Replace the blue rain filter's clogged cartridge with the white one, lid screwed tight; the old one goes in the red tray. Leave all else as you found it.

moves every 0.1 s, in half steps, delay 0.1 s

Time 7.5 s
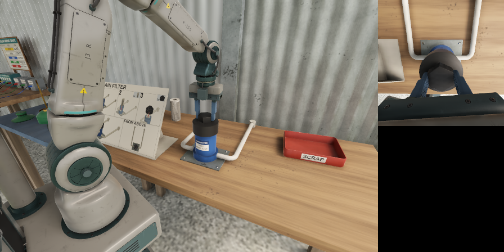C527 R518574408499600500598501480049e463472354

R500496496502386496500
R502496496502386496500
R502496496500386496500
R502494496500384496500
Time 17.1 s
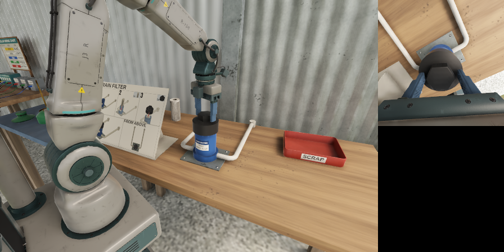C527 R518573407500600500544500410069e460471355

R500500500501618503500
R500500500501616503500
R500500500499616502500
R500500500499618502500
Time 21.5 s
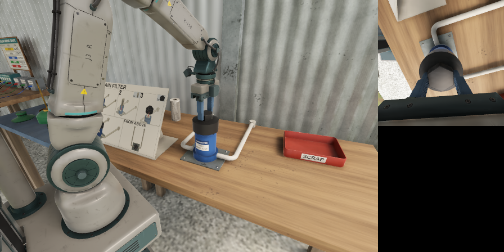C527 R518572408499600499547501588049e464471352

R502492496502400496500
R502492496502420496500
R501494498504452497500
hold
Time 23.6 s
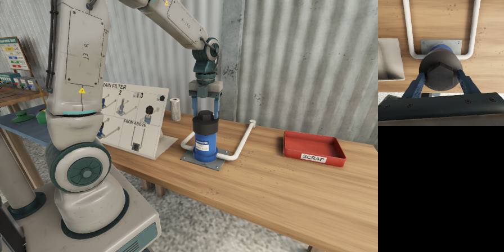C527 R518572408500600500582500443069e461471354

R500500500499618502500
R502500501500618500500
R501500498500618500500
R500500500501618503500
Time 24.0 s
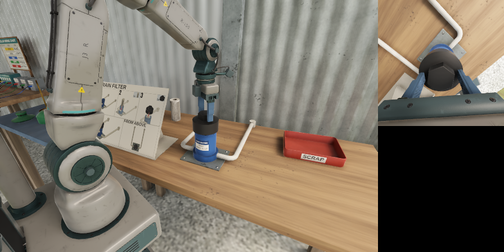C527 R518572408500600500513500401069e460471356

R500500500501618503500
R500500500499618502500
R498500499499618502500
R500500500500618500500
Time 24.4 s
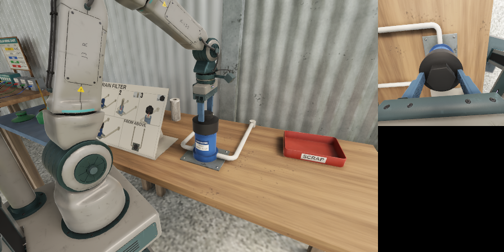C527 R518572407500600500436500424069e459471357

R502500501500618500500
R500500500499618502500
R500500500501614503500
R500500500500600500500
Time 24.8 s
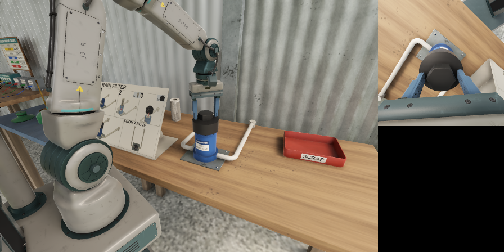C527 R518572407500600500400500496069e457471359

R500500500500580500500
R500500500500546500500
hold
R501500498500502500500
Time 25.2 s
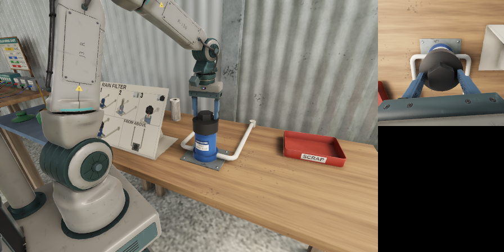C527 R518572408500600500409500542069e457471359

hold
R500500500500500500471
hold
hold
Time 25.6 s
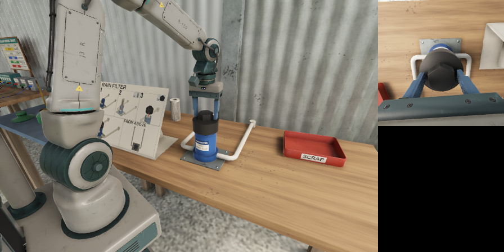C527 R518572408500600500409500542049e457471359

hold
R501498498500496500500
R501498498500472500500
R501498498500442500500
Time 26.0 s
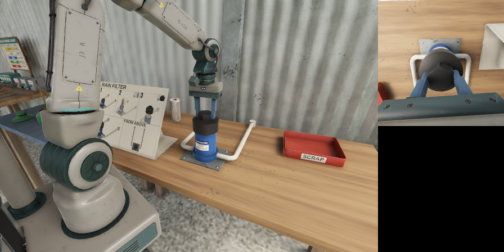C527 R518572408500600500407500536049e457471359

R501498498501412498500
R501498498501394498500
R501496498499386497500
R501496498500384496500
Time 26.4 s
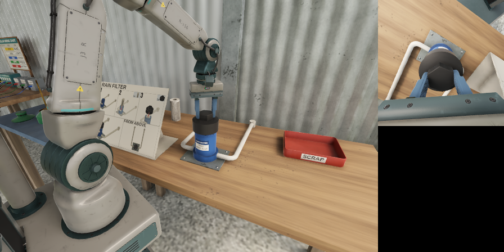C527 R518572408499600500405499468049e458471358

R501496498502384496500
R501496498502384496500
R501496498502384496500
R501496498503384495500
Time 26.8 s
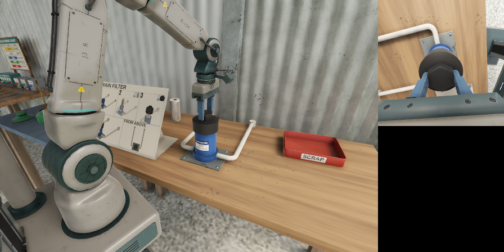C527 R518572408498600499458498409049e460471357

R501494498503384495500
R501494498504382497500
R501494498504384497500
R501494498504384497500
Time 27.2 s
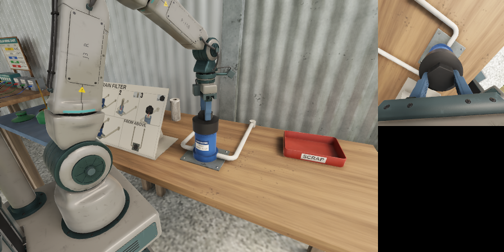C527 R518572408500600499538499407049e460471355

R501494498503384499500
R501494498503384499500
R501494498503384499500
R501492498503384499500
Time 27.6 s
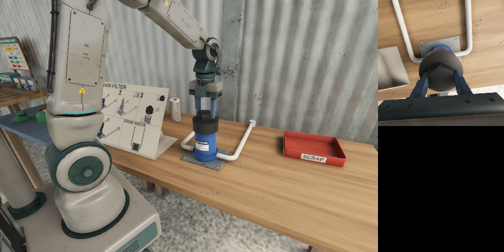C527 R518572408500600499593500464049e461471354

R501492498503384499500
R501492498501384498500
R501492498501382498500
R501492498501382498500
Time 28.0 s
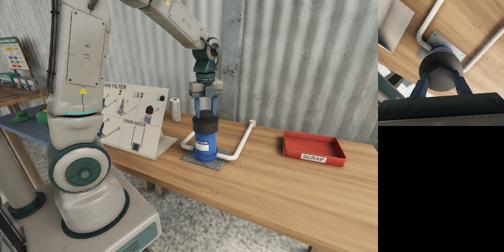C527 R518572408499600500590501544049e462471353

R501492498501384498500
R502492496502384496500
R502492496502384496500
R501492498502386496500
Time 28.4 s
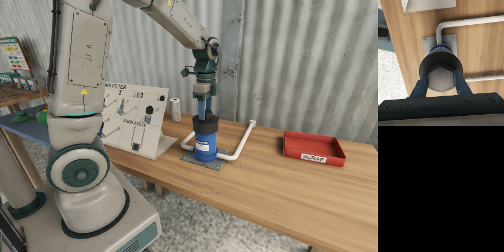C527 R518572408499600499530501596049e464471352

R501490498504400497500
R501490498504422497500
R501492498503454499500
hold
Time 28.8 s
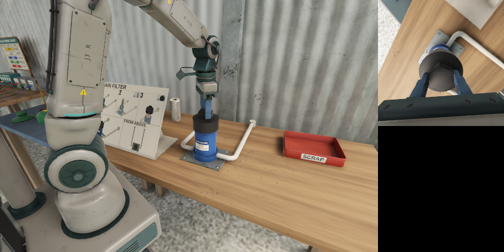C527 R518570407500600500475500597049e464471350

R499502502500496500500
hold
hold
R499476502
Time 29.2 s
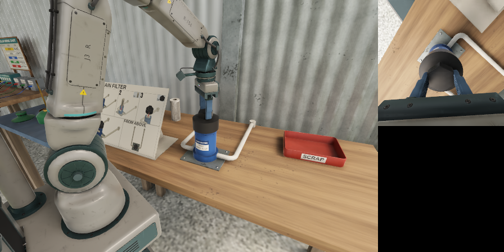C527 R518571407500600500473500596049e464471350

R501452498500502500500
R508440486500514500500
R522446468500528500500
R544468440499546502500
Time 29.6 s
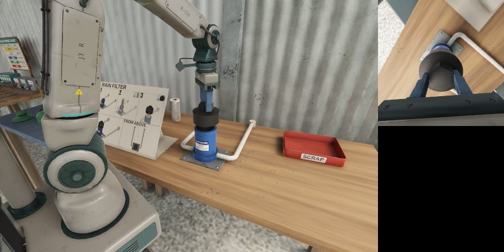C527 R520561405500600500482500598049e460470347

R561492413499558502500
R571518398500566500500
R573536394500570500500
R569562403500572500500
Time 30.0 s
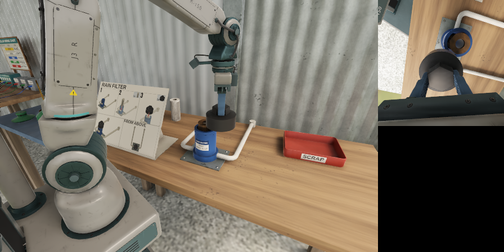C527 R533563386500600500526500596049e462470344

R560586419500574500500
R544610440500572500500
R529620459500570500500
R516614475498564499500
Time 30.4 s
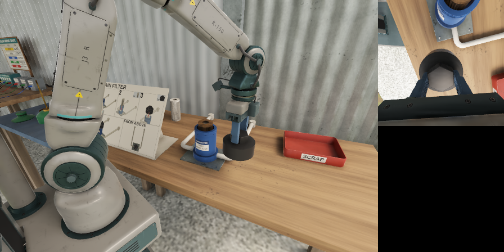C527 R542583372500600501570500571049e474474346

R507600490498554499500
R503580499500534500500
R500564500500518500500
R501542498
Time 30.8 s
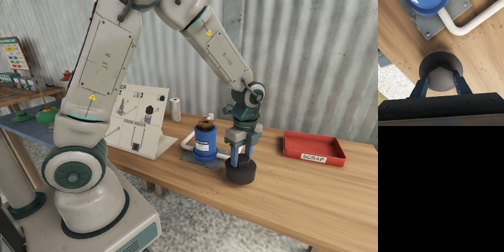C527 R543601371500600500587500550049e484479350

R500528500500502500500
Re506506510
R500504500
hold
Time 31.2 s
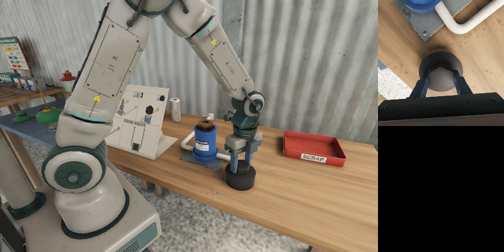C527 R543604370500600500587500549049e486481352

hold
R497502501500500500520
R497496501
R500478500
R499454502501504498500
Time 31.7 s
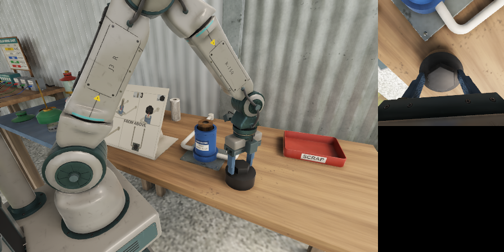C527 R543604371500600500587501549069e485480352

R495432509507524495500
R489418521513546489504
R473412542520566488500
R456416565525576488500
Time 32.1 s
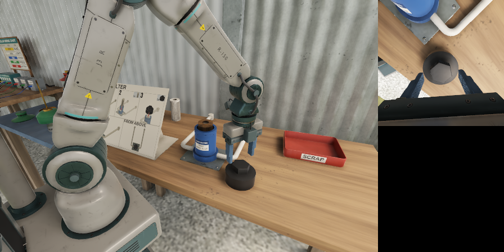C527 R542590373506600505596493528073e472473348

R444428583528580490500
R437442591532580492505
R435454595534576496500
R436464593535574498500
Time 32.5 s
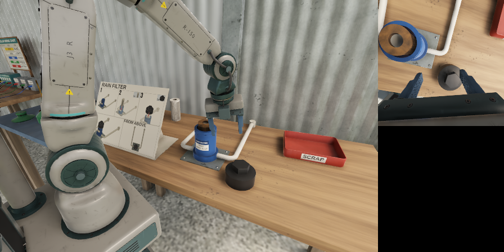C527 R530576390520596518595486471078e454468344

R443480585534564500500
R451498569530554503500
R469522545521538502500
R486540522515526501503
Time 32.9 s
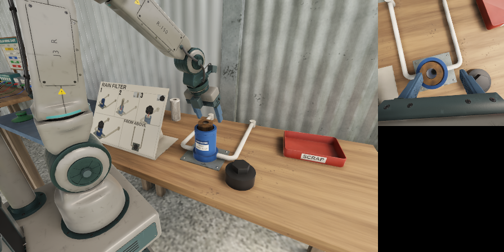C527 R520573406530591528574496433078e448467343

R495544509
R499538502
R500522500
hold
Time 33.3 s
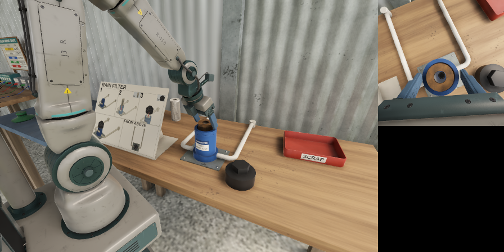C527 R518581408533590530568500427081e452468346

hold
hold
hold
hold
R500500500500502500466
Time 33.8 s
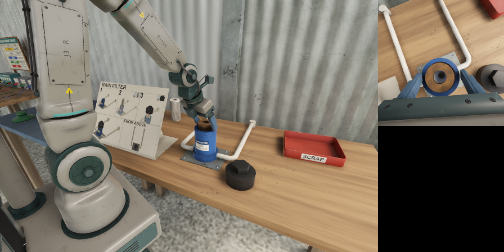C527 R518581408533590530568500427081e452468346

hold
hold
hold
R500488500
R500466500
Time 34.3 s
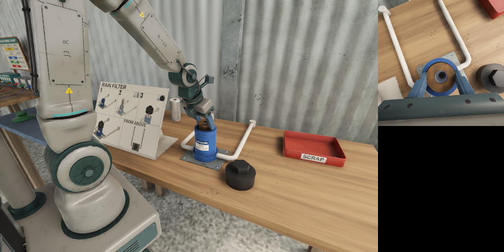C527 R518581408533590530568500427055e452468346

R500432500
R498398499
R498382499
R498384499500498500500
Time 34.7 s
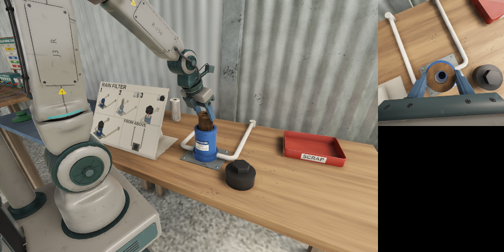C527 R518566408533590530568500426055e443467338

R513408500500500500500
R540436501502504501500
R578466503502508501500
R612486504500510500500
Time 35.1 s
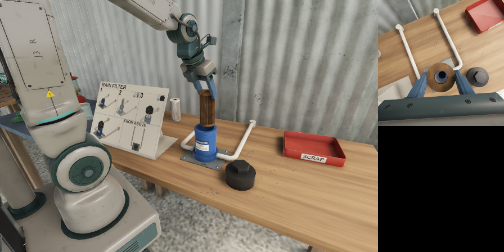C527 R523549408533590530567500425055e443467337

R633502502500512500500
R640512501501514498500
R641516499501514498500
R640520501501514498500
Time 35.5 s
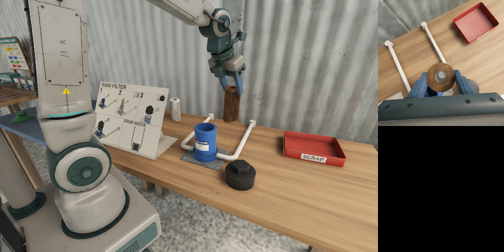C527 R550550408535590526560500420055e460470350

R642522502501514498500
R642522502501514498500
R640524501501514498500
R639528500501514498500
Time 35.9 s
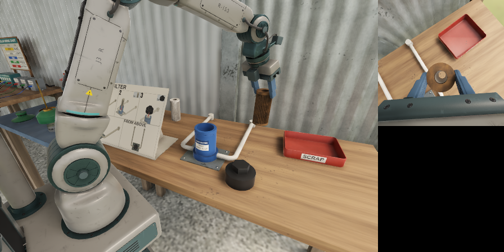C527 R578554409537590523552500415055e481480360

R636536501501514498500
R633546502501512498500
R616556499501512498500
R591566499501512498500
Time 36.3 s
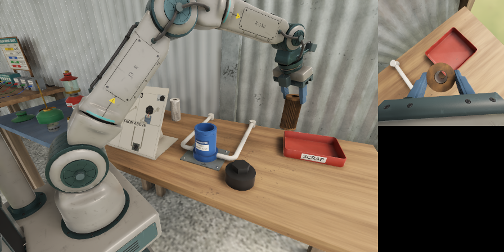C527 R605563409539590519544500410055e503498367

R557560499501510498500
R529550502
R509532500
R502514501
